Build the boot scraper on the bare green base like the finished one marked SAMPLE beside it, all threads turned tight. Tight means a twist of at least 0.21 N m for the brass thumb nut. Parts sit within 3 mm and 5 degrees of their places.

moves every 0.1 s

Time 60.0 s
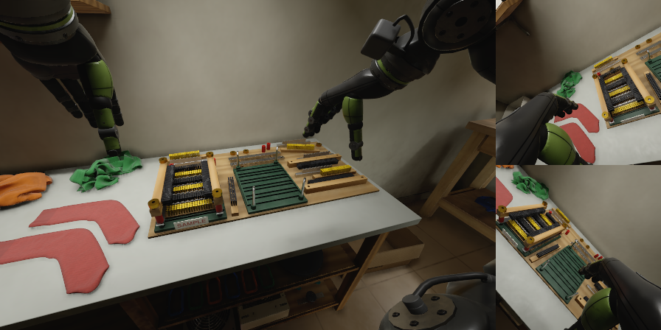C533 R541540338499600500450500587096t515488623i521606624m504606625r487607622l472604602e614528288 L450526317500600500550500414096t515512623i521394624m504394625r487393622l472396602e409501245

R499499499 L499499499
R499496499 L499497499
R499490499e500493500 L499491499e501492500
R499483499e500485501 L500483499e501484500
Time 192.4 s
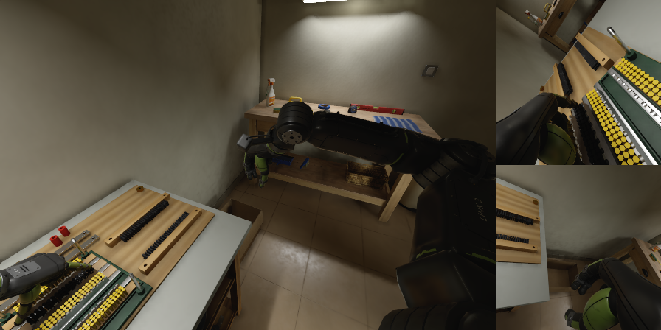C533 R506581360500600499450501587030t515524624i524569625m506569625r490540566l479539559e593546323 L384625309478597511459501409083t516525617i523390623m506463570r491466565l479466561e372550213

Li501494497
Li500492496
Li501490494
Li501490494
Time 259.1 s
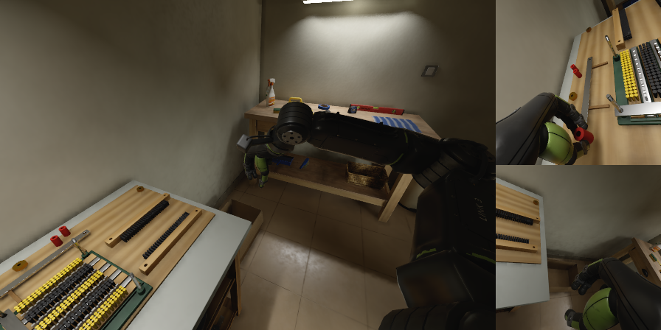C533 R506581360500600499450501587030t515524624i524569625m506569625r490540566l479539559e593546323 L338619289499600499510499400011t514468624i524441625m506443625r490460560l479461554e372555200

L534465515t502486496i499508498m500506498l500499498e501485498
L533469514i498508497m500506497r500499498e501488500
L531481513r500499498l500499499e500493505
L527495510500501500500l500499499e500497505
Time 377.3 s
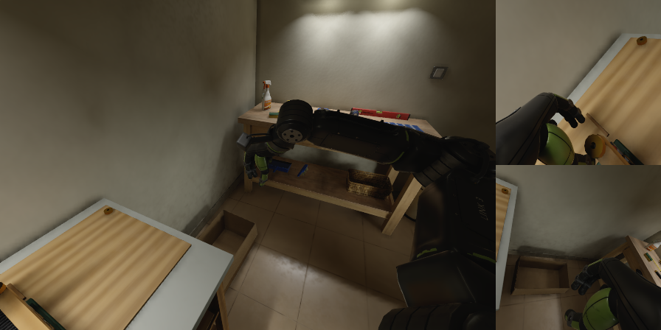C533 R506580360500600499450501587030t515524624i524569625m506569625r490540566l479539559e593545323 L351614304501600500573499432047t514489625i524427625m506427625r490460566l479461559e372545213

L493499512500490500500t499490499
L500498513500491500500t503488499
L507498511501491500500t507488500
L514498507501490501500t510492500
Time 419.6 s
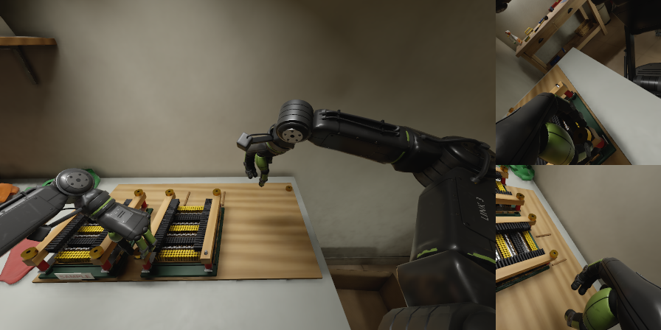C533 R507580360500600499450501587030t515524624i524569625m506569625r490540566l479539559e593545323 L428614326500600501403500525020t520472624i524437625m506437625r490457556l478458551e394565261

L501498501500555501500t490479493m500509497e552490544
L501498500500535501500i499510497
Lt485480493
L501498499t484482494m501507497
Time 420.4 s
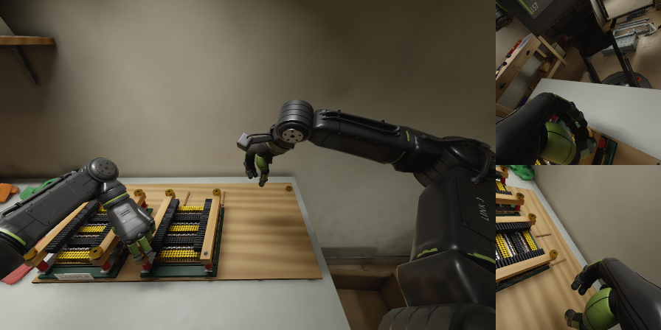C533 R507580360500600499450501587030t515524624i524569625m506569625r490540566l479539559e593545322 L428614326501600500421500562018t527471624i525437625m505438625r490457556l478458551e407563271

Lt498503500i500497500m499496500
Lt498505500i500495500m499494500
Lt492510500i499489500m500489500r500502503l500501504
L499496499t490510500i499491500m501491500r500504505l500501503
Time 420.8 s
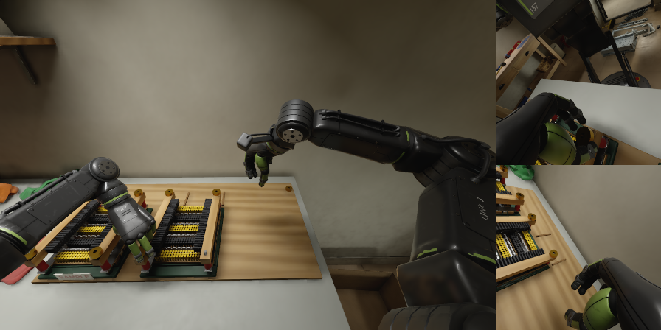C533 R506580360500600499450501587030t515524624i524569625m506569625r490540566l479539559e593545322 L428614326500600500422500562035t523479624i525428625m504429625r490458558l478459553e408563271

L496484497500496501500t489506500i499495500r500501505l501502506
L493472494500490501500t494500500m501498500r500501503l500501503
L487474488500481500500r500500502l500500503e471488478
L482483484500472499500r500500502l500500502
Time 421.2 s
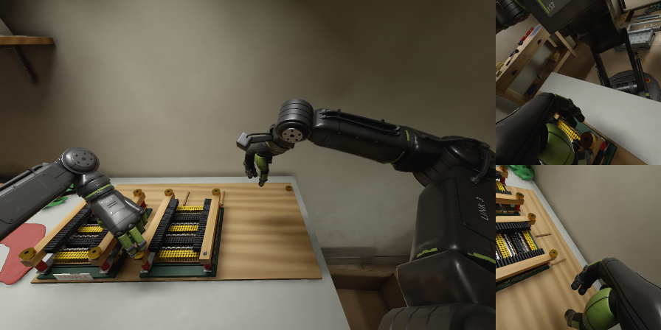C533 R506580360500600499450501587030t515524624i524569625m506569625r490540566l479539559e593545322 L424604323499600500410499544040t515481624i524426625m506426625r490460562l478460557e400558266

L479487482500467499500r500500502
L479488482500467499500r500500502
L480488482500467500500r500500502l501500501
L481488483500467500500r500500502
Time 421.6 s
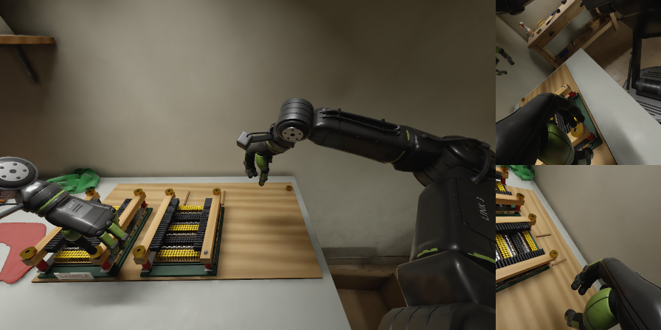C533 R507579360500600499450501587030t515524624i524569625m506569625r490540566l479539559e593545322 L415599316499600500400499495040t515481624i524426625m506426625r490460565l479460559e384558248

L480487483500467499500e476494455
L480488483499467499500e480492457
L480489483499467499500e484493456
L480489483500467499500e487494458
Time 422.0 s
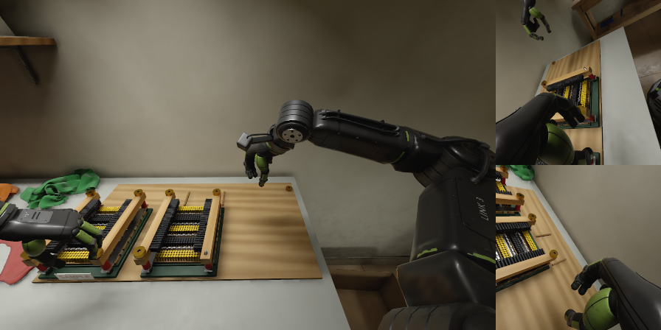C533 R507580360500600499450501587030t515524624i524569625m506569625r490540566l479539559e593546323 L407595309500600500415500447040t515481624i524426625m506426625r490460566l479460559e375556228

L480488483500467500500e491491460
L480488483500467500500
L481488482500467500500
L481486483500467500500
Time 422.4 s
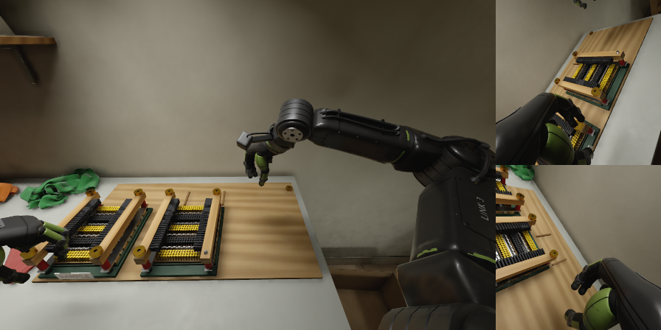C533 R506580360500600499450501587030t515524624i524569625m506569625r490540566l479539559e593545323 L398589302500600501452501412040t515481624i524426625m506426625r490460566l479460559e372552211

L480488483500467499500
L480489483500467499500
L481489483499467500500
L481488484499467500500
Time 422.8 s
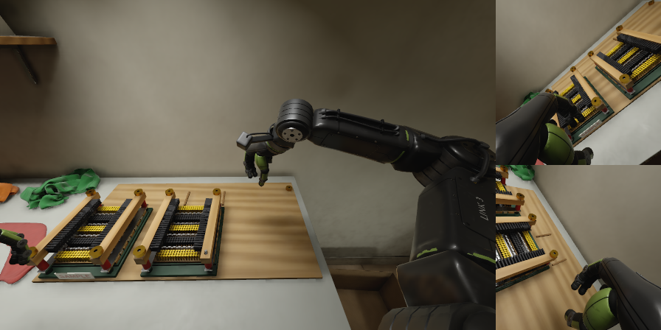C533 R506580360500600499450501587030t515524624i524569625m506569625r490540566l479539559e593545323 L389585295500600501501501400040t515481624i524426625m506426625r490460566l479460559e372550199

L481488484500467500500
L482488484500468500500
L484490486500472500500e501494494
L488492489500479500500e501494498
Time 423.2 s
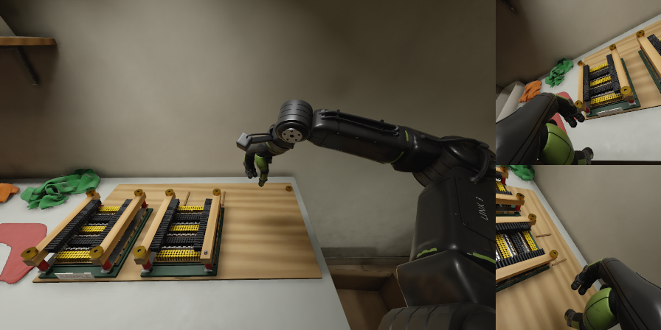C533 R506580360500600499450501587030t515524624i524569625m506569625r490540566l479539559e593546323 L381581289499600501544502410040t515481624i524426625m506426625r490460566l479460559e372549194

L494495494499489500500
L499498497499496500500
hold
hold
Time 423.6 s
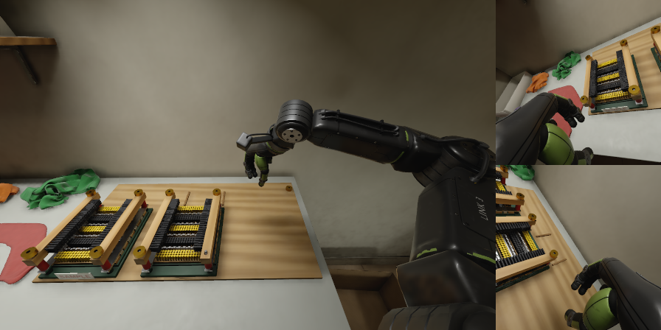C533 R506580360500600499450501587030t515524624i524569625m506569625r490540566l479539559e593545323 L380580288499600501550501413040t515481624i524426625m506426625r490460566l479460559e373548194

R507508509500501500500t500495500i500505500m500505500
R514517520500502500500
R520524528500503500500 L501500500
R523527531500504500500
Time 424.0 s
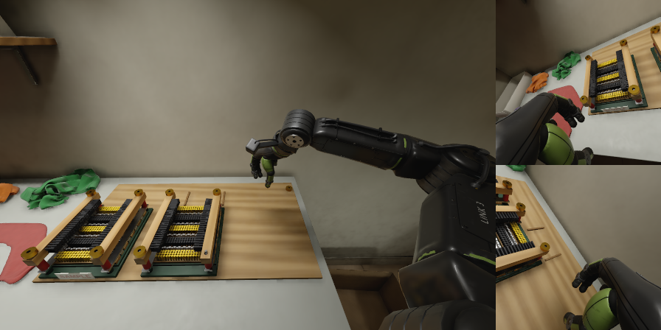C533 R511587368500600499452501588039t515520624i524574625m506574625r490540566l479539559e595548322 L380580288499600501550501413040t515481624i524426625m506426625r490460566l479460559e373548194

R523528532500504500500
R522528532501504500500
R522528532501504500500
R523528533501504500500
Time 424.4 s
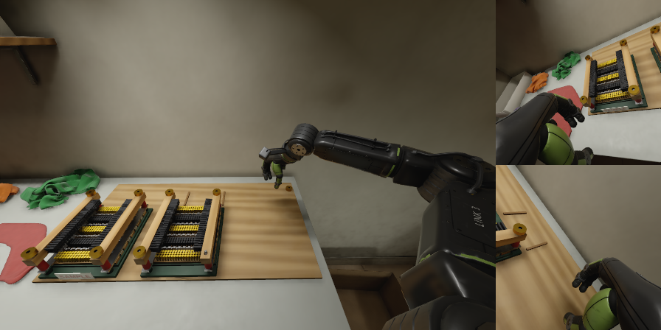C533 R521600383500600499458501591040t515519624i524574625m506574625r490540566l479539559e597553321 L380580288499600501550501413040t515481624i524426625m506426625r490460566l479460559e373548194

R523529533500504500500
R522529532500504501500e494504504
R522528532501504501500
R522527532501504500500
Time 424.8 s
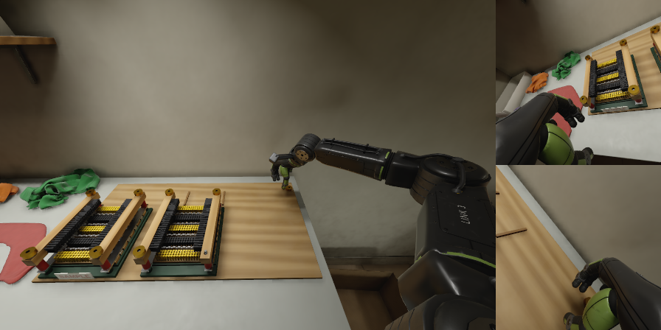C533 R532614400499600499464501593040t515519624i524574625m506574625r490540566l479539559e595555322 L380580288499600501550501413040t515481624i524426625m506426625r490460566l479460559e372548194

R522528532501504500500
R522528532501504500500
R521528532500503500500 L500499499
R520527531500503500500
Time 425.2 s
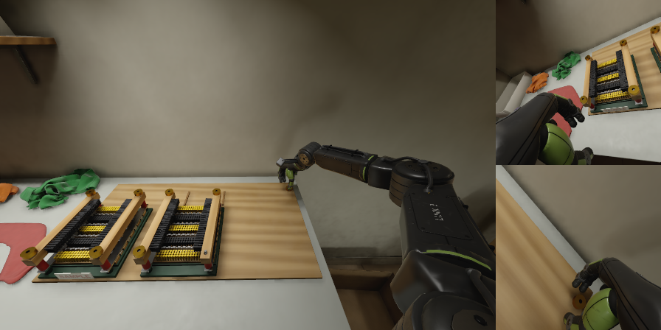C533 R542628415499600498469501595040t515519624i524574625m506574625r490540566l479539559e588560327 L380580288499600501550501413040t515481624i524426625m506426625r490460566l479460559e372548194

R517522526501503500500
R513517519501503500500
R507508510
R502501502
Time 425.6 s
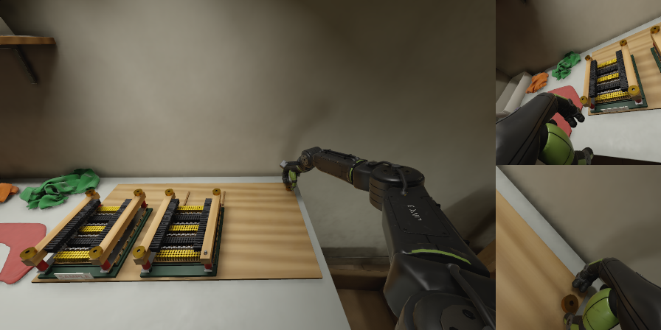C533 R547634422499600499472501596040t515519624i524574625m506574625r490540566l479539559e580565331 L380580288499600501550501413040t515481624i524426625m506426625r490460566l479460559e373548194

hold
hold
hold
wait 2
R499498499
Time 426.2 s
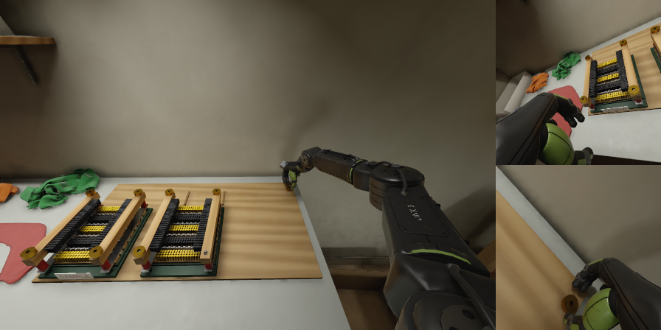C533 R547634422500600499472500596040t515519624i524574625m506574625r490540566l479539559e580565331 L380580288499600501550501413040t515481624i524426625m506426625r490460566l479460559e373548194

hold
hold
R500498498
hold
R501501499
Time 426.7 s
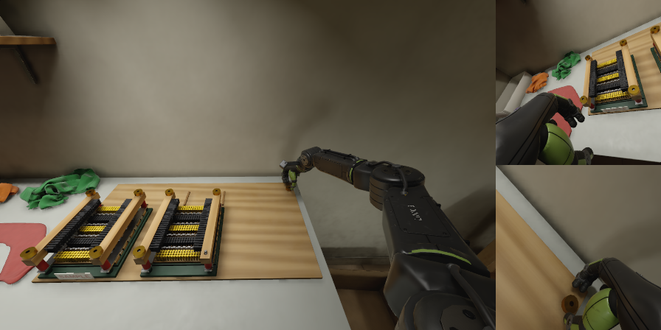C533 R547634422500600499472500596040t515519624i524574625m506574625r490540566l479539559e580565331 L380580288499600501550501413040t515481624i524426625m506426625r490460566l479460559e373548194

R502505498
R503508498501501500500
R502509498
R500507498
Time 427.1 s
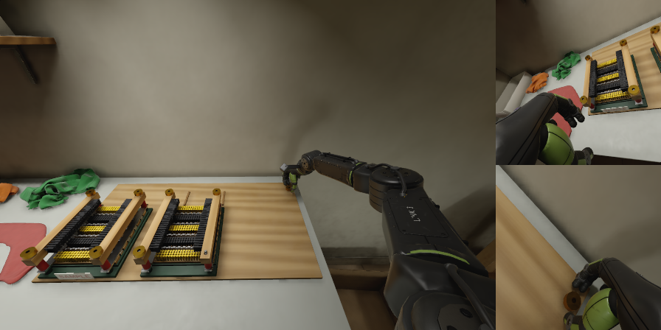C533 R548637422500600500473500596040t515519624i524574625m506574625r490540566l479539559e580566331 L380580288499600501550501413040t515481624i524426625m506426625r490460566l479460559e373548194

hold
hold
R500499499
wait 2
Rt500505500i500496500m500495500
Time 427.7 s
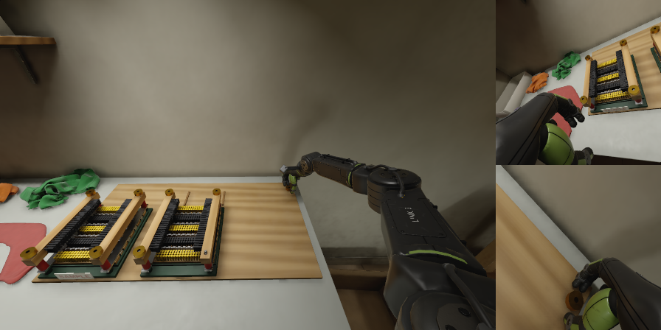C533 R548639422499600500473500596040t515519624i524574625m506574625r490540566l479539559e580567331 L380580288499600501550501413040t515481624i524426625m506426625r490460566l479460559e373548194

hold
Rt500505500i500496500m500495500
Rt500504500i500496500m500495500
Rt500503500i500496500m500495500
